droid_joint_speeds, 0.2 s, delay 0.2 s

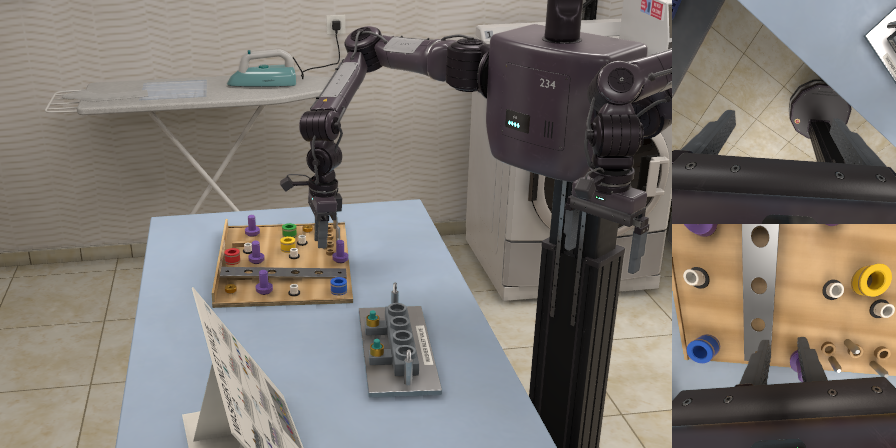R joints 91 87 -117 111 -63 -12 -39, 358 -424 945, 6 -4 -100, -50 -87 0, 31. L joints -11 130 16 119 -69 33 135, 400 344 1197, 0 0 -100, 0 -100 0, 110. Torso joints 854. Base. Camera 1603 1032 1861, -60 -68 -42, -74 67 -2

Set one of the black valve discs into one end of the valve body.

[-0.14, 0.20, 0.06, -0.52, 0.01, 0.30, -0.66, 0.72, -0.01, 0.00, 0.00, -0.01, 0.00, 0.00, 0.00, 0.00, -0.001, 0.000, 0.000, 0.00]
